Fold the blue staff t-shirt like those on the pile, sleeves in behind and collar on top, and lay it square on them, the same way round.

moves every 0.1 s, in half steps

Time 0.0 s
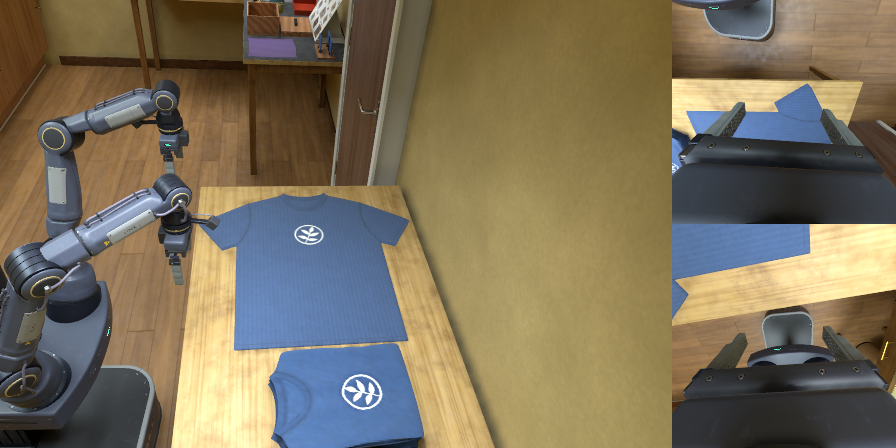C541 R427737478500600500506500400110e368696429 L404722561500600500494500600110e333694551

R498498498 L498498498
R498496498 L498496498
R498488498e500490500 L498488498e500490500
R498478498e500478500 L498478498e500478500
R498470498e500468500 L496470500e500468500
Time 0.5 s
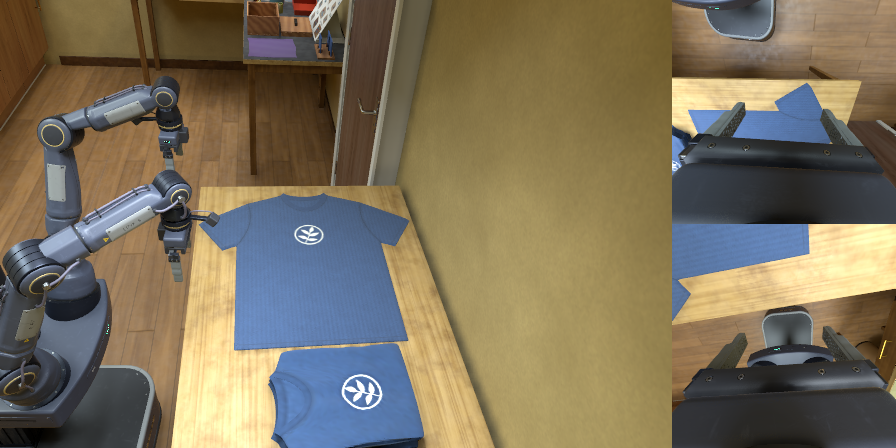C541 R427734478500600500506500400110e368694429 L404719561500600500494500600110e333691551

R498462498e500462500 L496462498e500462500
R498452500e502458500 L498452498e504458500
R498446500e502460502 L498446498e506458501
R498448498e502460502 L498448498e506458499
R498454498e500460500 L498454498e502460500
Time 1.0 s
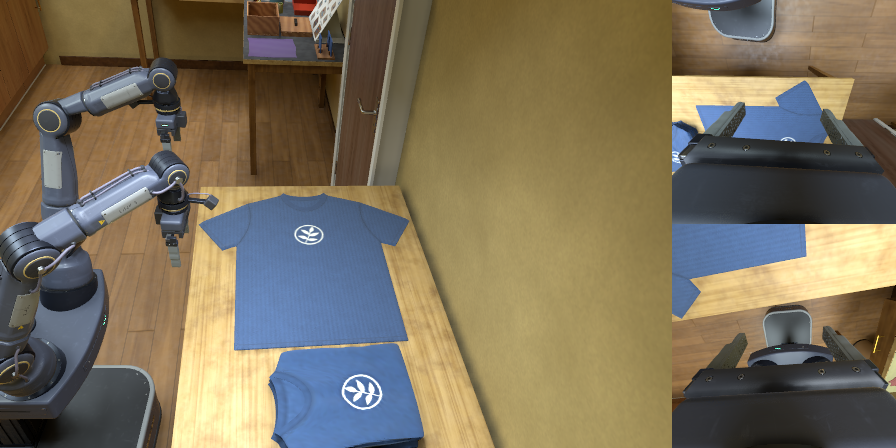C541 R427720478500600500506500400110e368683430 L404706561500600500494500600110e334680551

R498458498e500460500 L498456498e502460500
R498462498e500460500 L498460500e500460500
R498462498e500460500 L498460498e500460500
R498456498e500460500 L498458498e500460500
R496458498e500460500 L498458498e500460500
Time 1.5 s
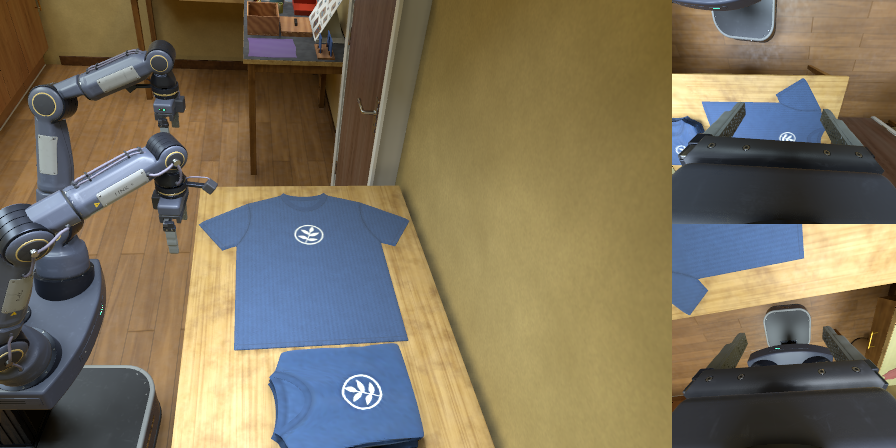C541 R427709478500600500506500400110e368671430 L404694561500600500494500600110e334669551

R496460498e500460500 L498458498e500460500
R498456498e500460500 L498456498e502460500
R498458498e502460500 L496460498e500460500
R498462498e502462500 L496460498e500460500
R498458498e500460500 L498456498e500460500
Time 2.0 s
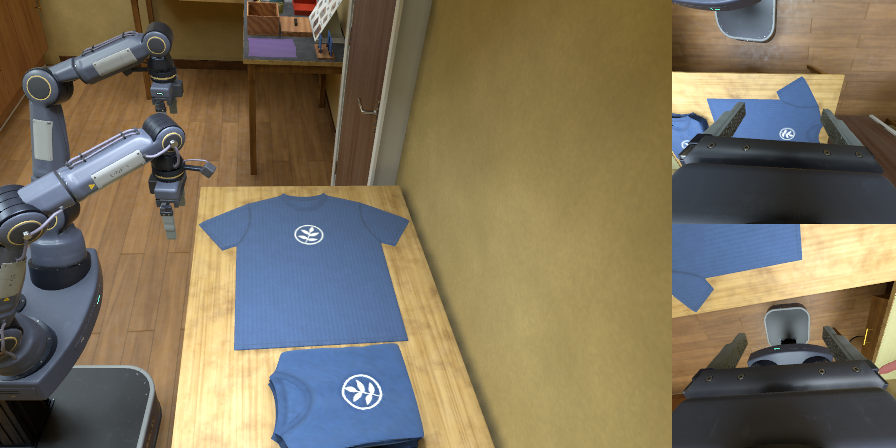C541 R427698478500600500506500400110e368660429 L404683561500600500494500600110e334658551

R498460498e500460500 L498460498e502460500
R498456498e500458500 L498458498e500458500
R498456498e500458500 L498456498e500458500
R498458498e500460500 L496456498e500458500
R496460500e500460500 L496460498e500460500
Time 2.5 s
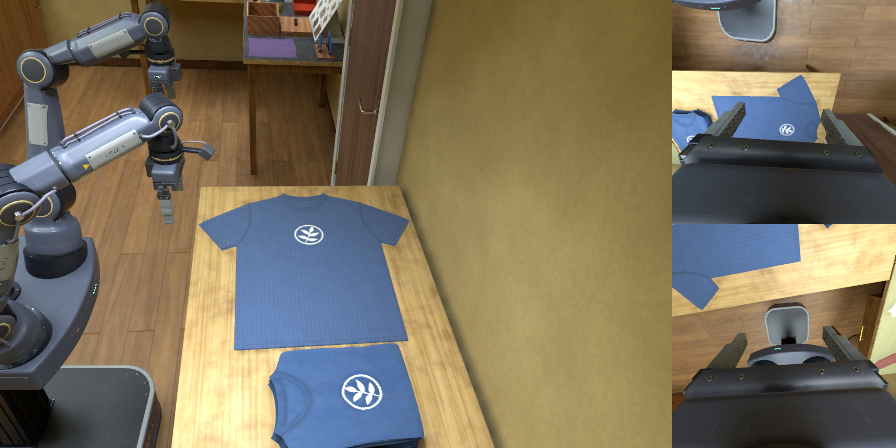C541 R427687478500600500506500400110e368649430 L404672561500600500494500600110e334646551

R496460498e500460500 L498460498e500460500
R498464498e500460498 L498464498e500460500
R498472498e500460496 L498470498e496460500
R498484498e500474498 L498482498e496476500
hold
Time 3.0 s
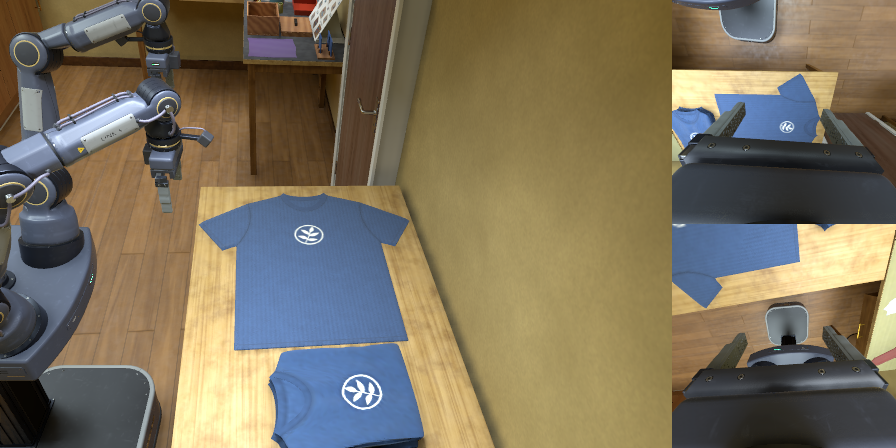C541 R427680478500600500506500400110e368638429 L404665561500600500494500600110e333636551

hold
hold
R496496498
hold
hold
B504503501
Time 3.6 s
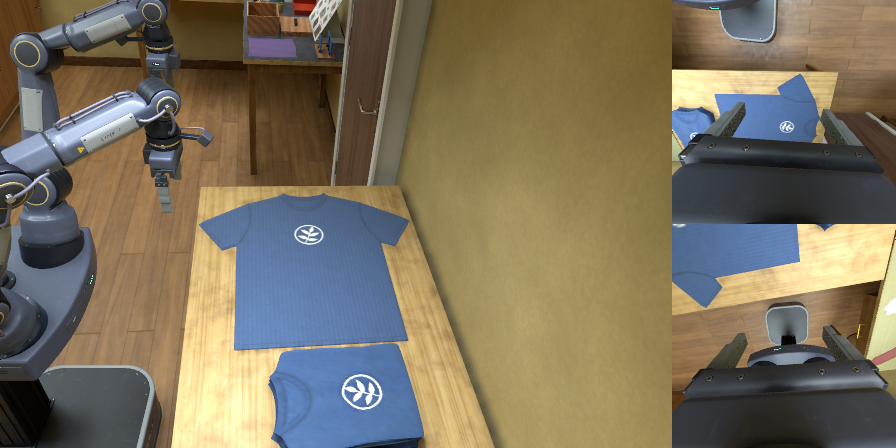C541 R427680478500600500506500400110e368638429 L405665562500600500494500600110e333636551

B512508501
B520514502
B528519504
L500500502 B535524505
B541528505
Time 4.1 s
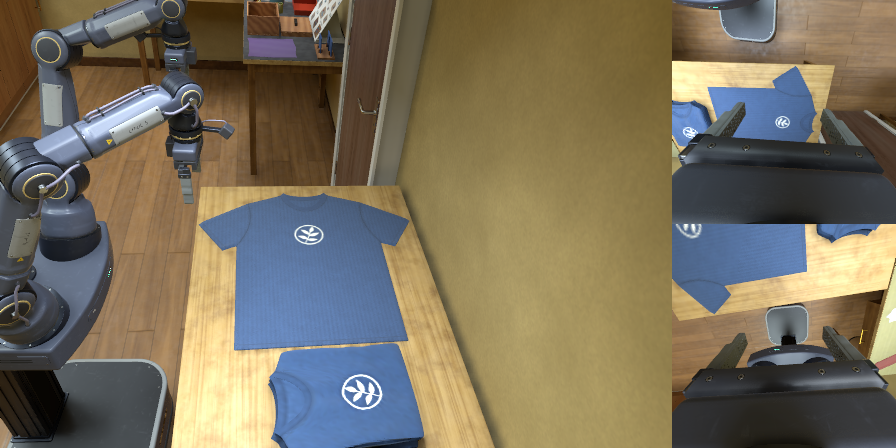C541 R439680488500600500507500400110e380639439 L415665571500600500493500600110e344636560

B547532506
B550534506
B554536507
B554536507
B554537507
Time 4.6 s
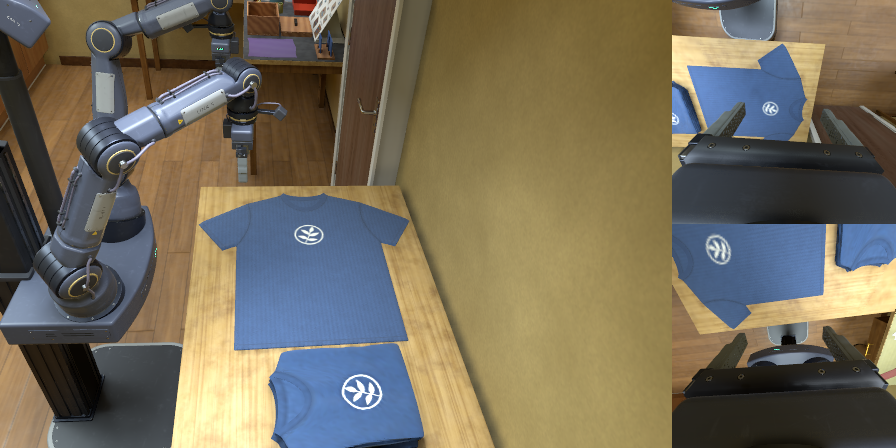C541 R465680512500600500509500400110e408639461 L440665595500600500491500600110e368636582

B555538507
B551535506
B549533506
B542528505
B537525505
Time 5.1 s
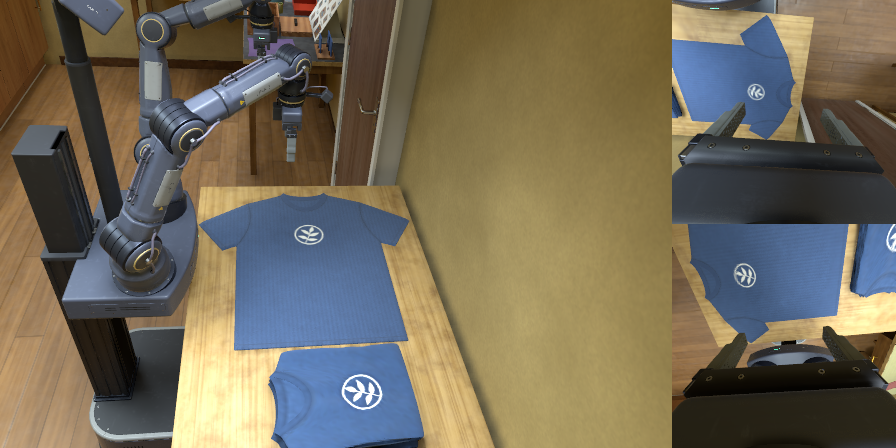C541 R491680536500600499512500401110e434638484 L463665619500600500488500599110e392636603

B531521504
B522515503
B514510502
hold
hold
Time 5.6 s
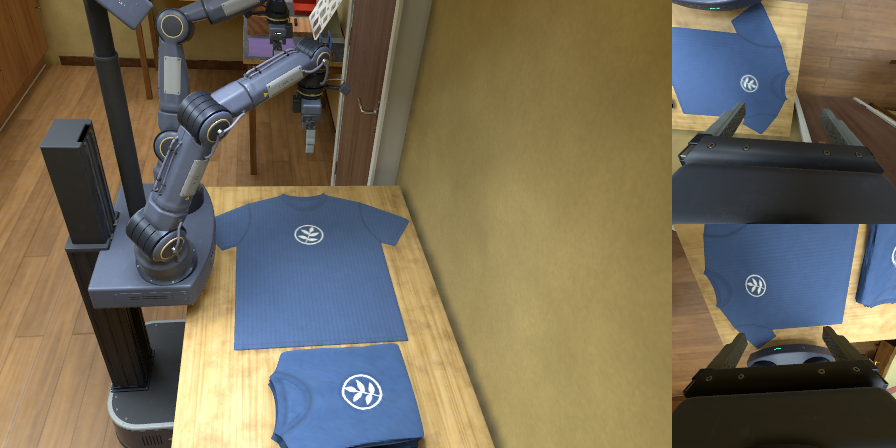C541 R500679546500600500513500401110e444638493 L472665628500600500487500599110e401636612

hold
hold
hold
R498502496 L498502498500502500500
R495504491500498500500 L496504496
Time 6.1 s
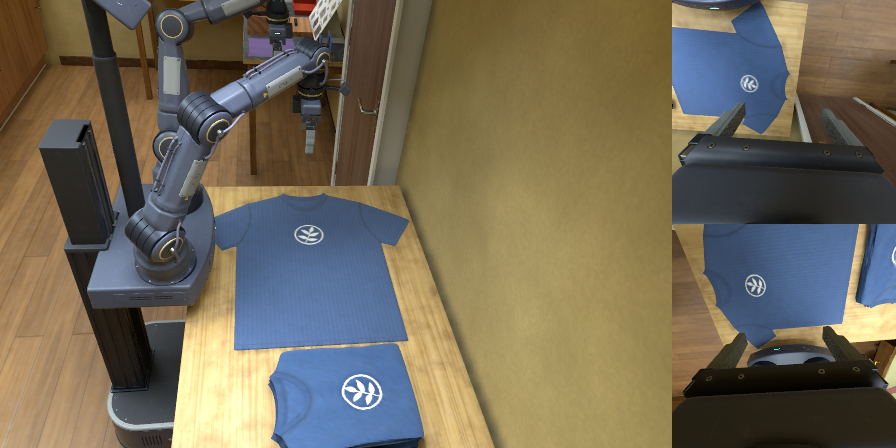C541 R500680546500600500513500401110e444638493 L472665628500600500488500599110e401636612

R495510487500494500500 L494512495500504500500
R496518483500492500496 L496520496500508500496
R494524479500490500500 L496528496500512500500
R493528475500486500494 L497532494500514500494
R491536471500484500500 L495540493500514500500
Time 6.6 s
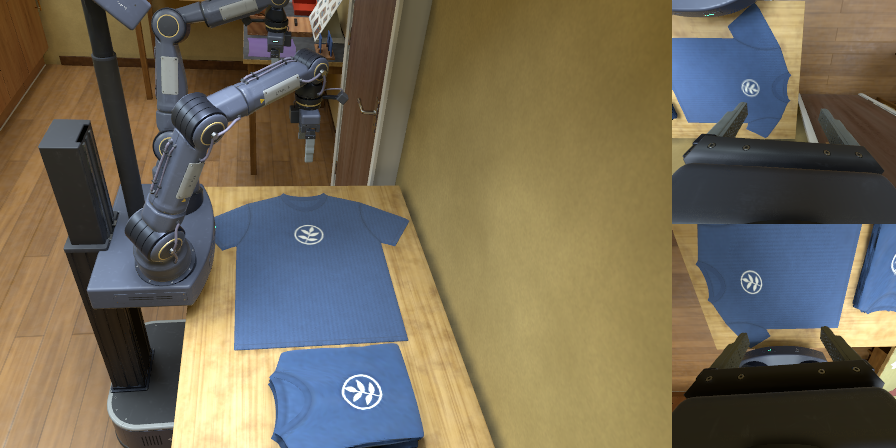C541 R499686541500600499522499402104e443637488 L471671627500600500496500600104e398636612

R491542467502482500496 L495548493500516498496
R492548461502480500500 L493554493500520498500
R490552459500478498496 L493558493500524500496
R489558455500476498500 L495566493500526500500
R489560455500474500496 L495568493500526500496
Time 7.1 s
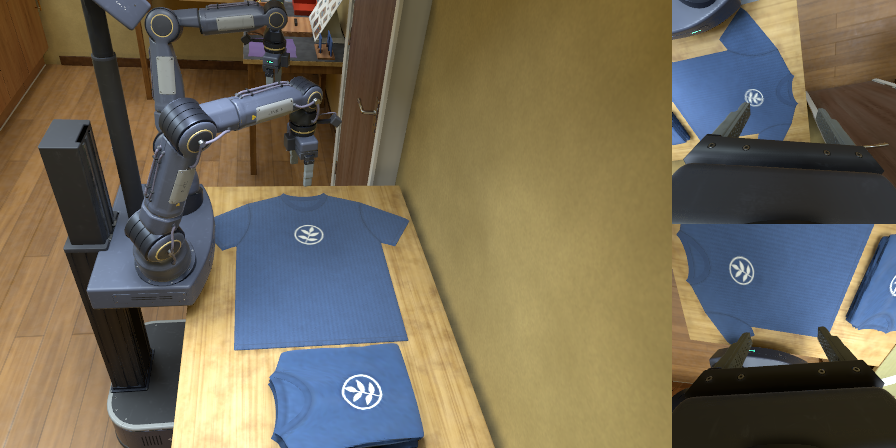C541 R496700531500600500541500409096e439636478 L470688626500600500517500599096e393636611

R489564451500472500500 L493574493500526500500
R489568449500472500495 L493578493500528498495
R488572444500470500500 L493580491500530498500
R488576442500468500495 L493584491500532500495
R488576440500468500500 L493588491500532500500
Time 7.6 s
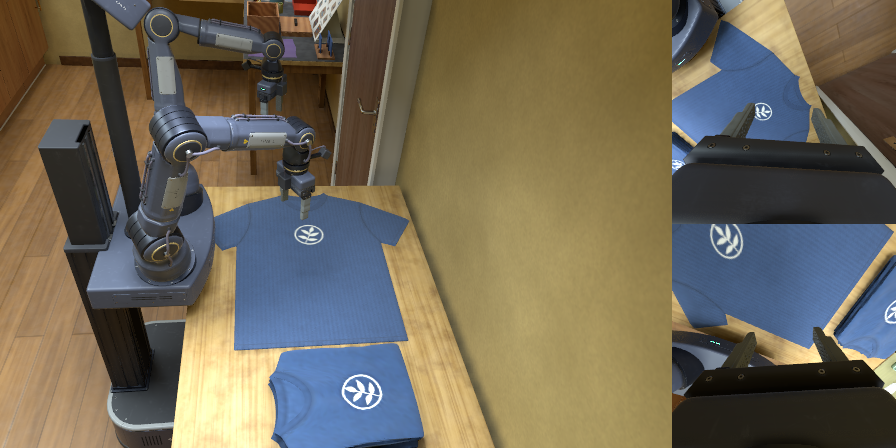C541 R494720517500600500565500424082e436636470 L469710624500600499543501590082e393636611

R486578442500468500496 L493590491500532500496
R486580440500468500500 L493590491502534498500
R486580440500466500495 L493590493502534498495
R486580440500466498500 L493590493500534500500
R488578442500468498495 L493588491500532500495
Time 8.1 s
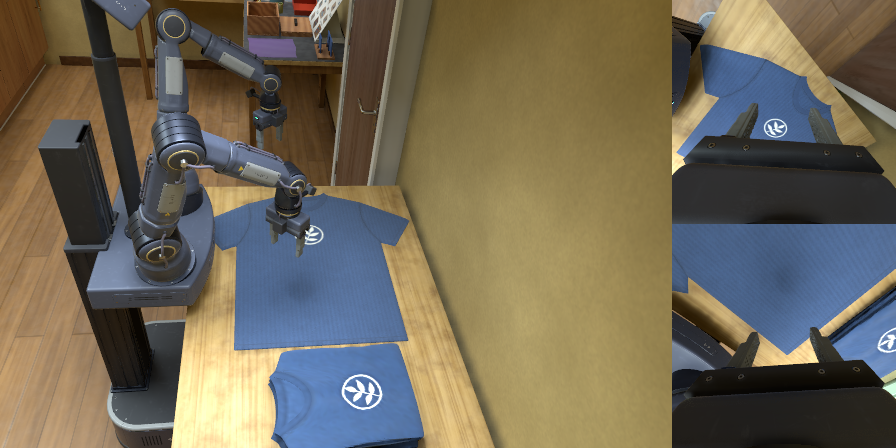C541 R490742501500600500585500448073e438637465 L467736622500600500570500572073e401636613

R488578440500468500500 L493588491500532500500
R488574444500468500496 L493584493500532498496
R488572446498470500500 L493582493500530498500
R488570446498472500496 L493580493500530500496
R489566451500472498500 L495576493500528500500
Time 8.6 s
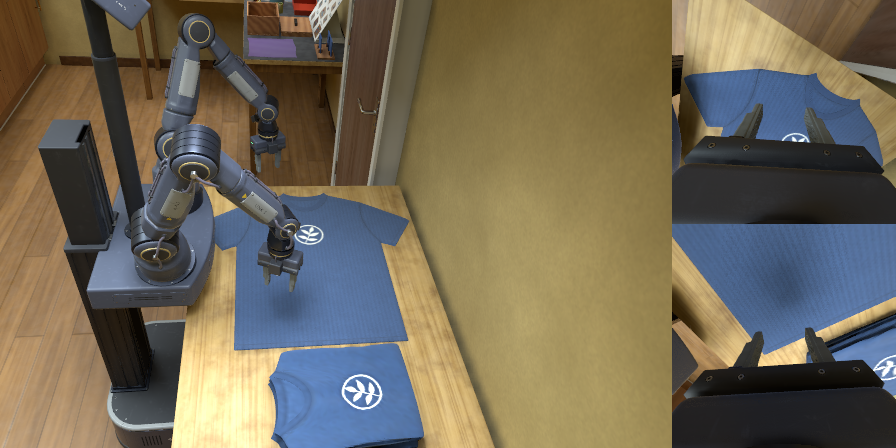C541 R487763486499600500597501475060e447642463 L466760620499600500588500548060e416641618

R489562455500474498496 L495570493500526498496
R489558455500476500500 L493566493500524498500
R490554459500476500500 L494562495500522500500
R492548463500478500500 L494556495500520500500
R493542467500482500496 L494548495500518500496
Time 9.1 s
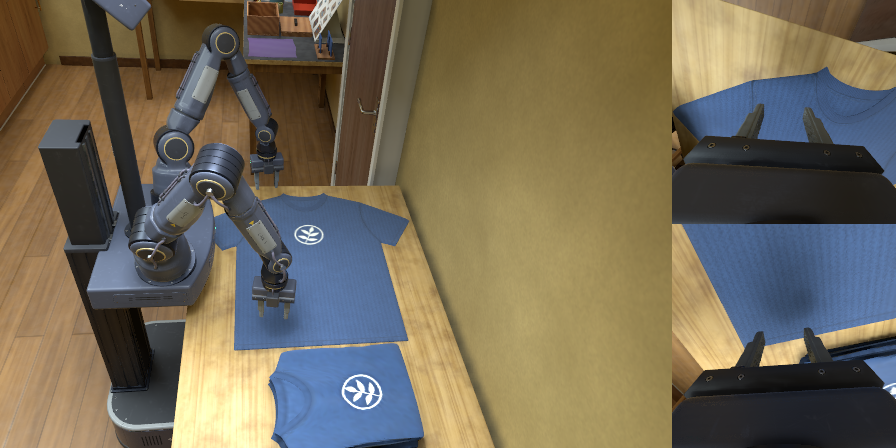C541 R485780474499600500600501499056e457649459 L465778619500600500596500526056e432649622

R493536471500486498500 L494540495500516500500
R493534475500486498500 L496536498500514498500
R494528479500488500500 L498530498500512498500
R498518484498492500500 L498522498500508500500
R497512490498494500500 L498514498500506500500
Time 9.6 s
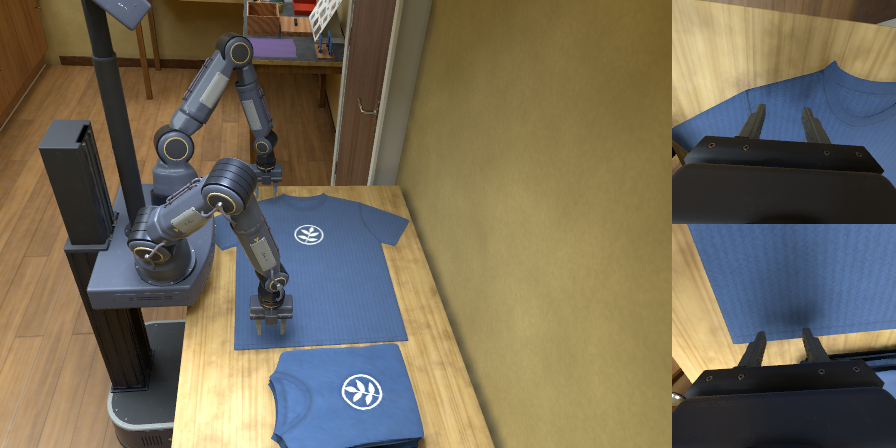C541 R483788468500600500599500511052e463655456 L464788618500600500599500514052e440655624

R497506494 L496508500
L498504500
R498500500
hold
hold
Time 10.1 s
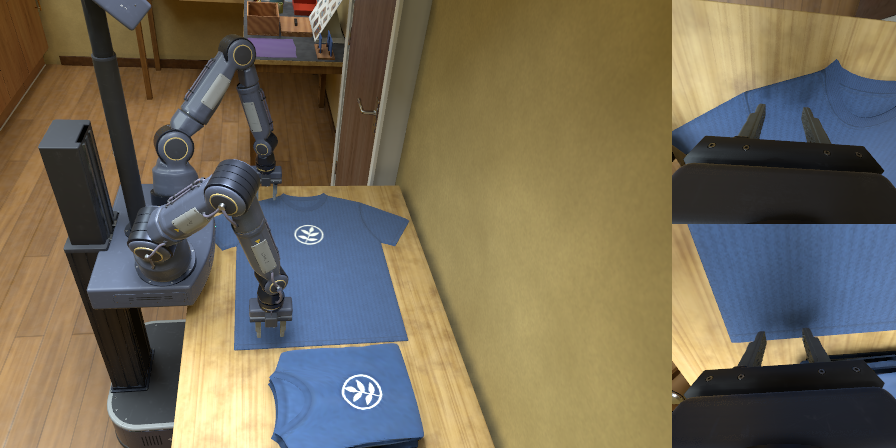C541 R483789467500600500599500512052e464655456 L464789618500600500599500513052e442656623

hold
hold
R496498500 L496498500
hold
hold
L498498500
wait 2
R498502500 L498502500
R498506500 L498506500
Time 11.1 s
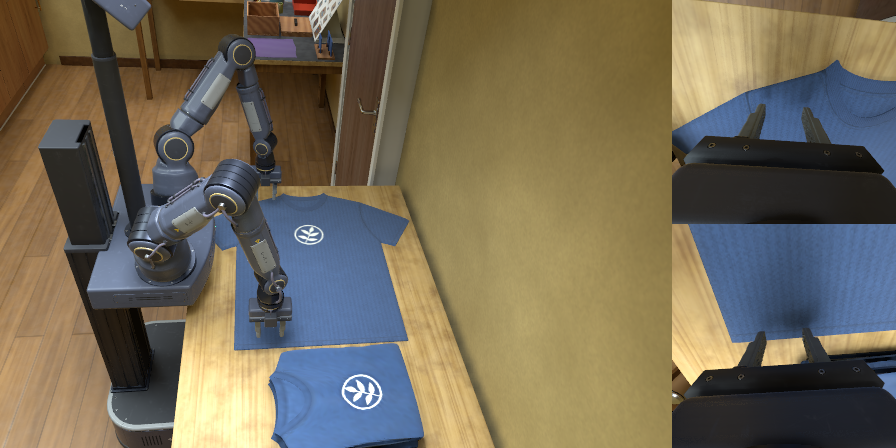C541 R483789467500600500599500512052e464655457 L464789618500600500599500513052e442656623

R498510498 L498508500
R498510498 L498510500502502500500
R498510498 L498510500
R500510500 L500510500
R498510500 L498510502
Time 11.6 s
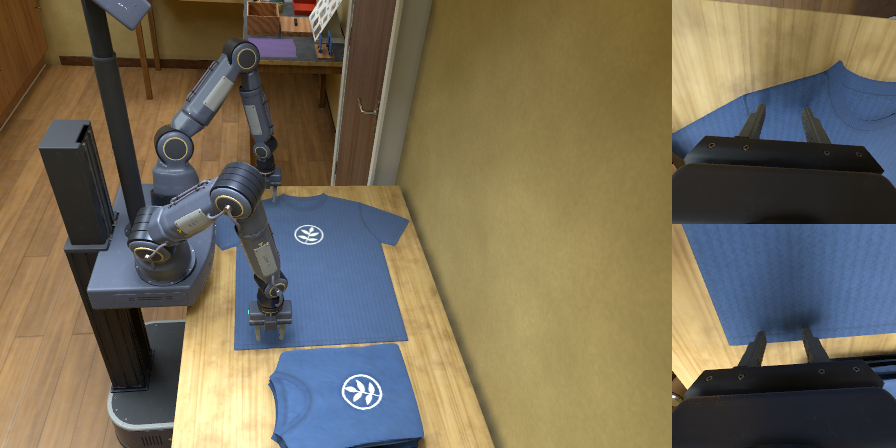C541 R483792467500600500599501512052e467658457 L464792618500600500599500512052e445658622

R498510500 L498510502
R498510498500498498500 L498510500
R500510498 L498510500
R498510500 L498510500
R500510500 L498510502
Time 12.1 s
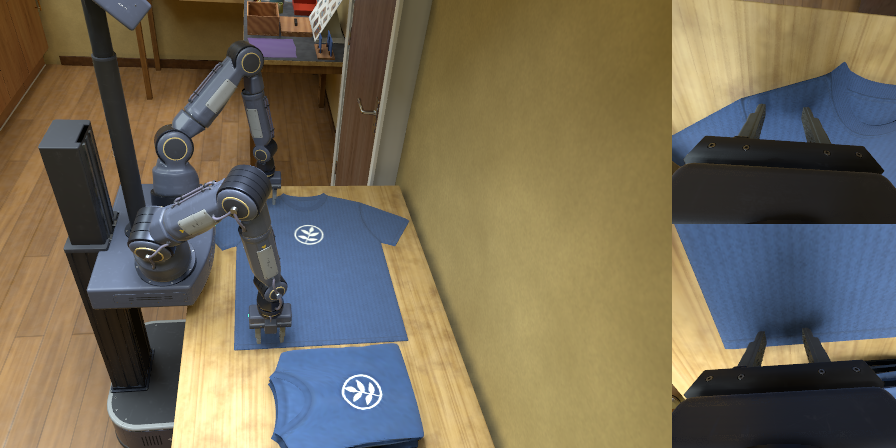C541 R483795467500600500599500513052e470660459 L464795618500600500599500512052e448660622

R498510498 L498510502
R498510498 L498510500
R498510498500500500497 L498510500
R498498500 L498498500500500500497
L498498500500500500508
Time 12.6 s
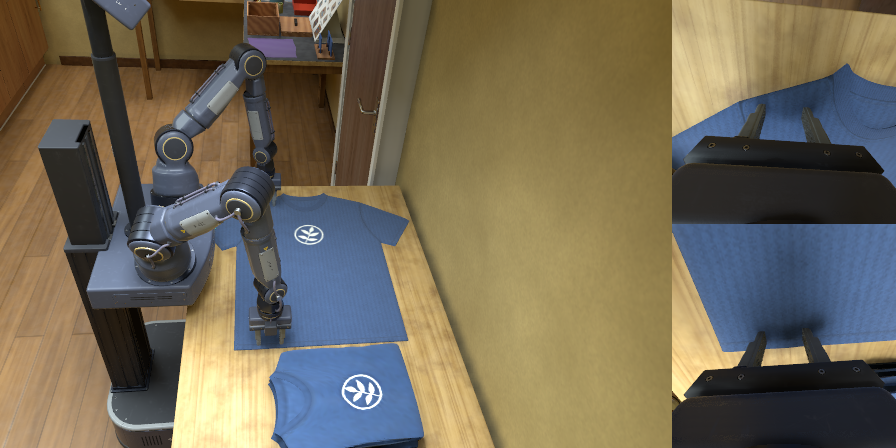C541 R483797467500600500599500513052e471661459 L464797619500600500599500512052e450661622

R498502500500500500508
hold
hold
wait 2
L498500498
L498502498
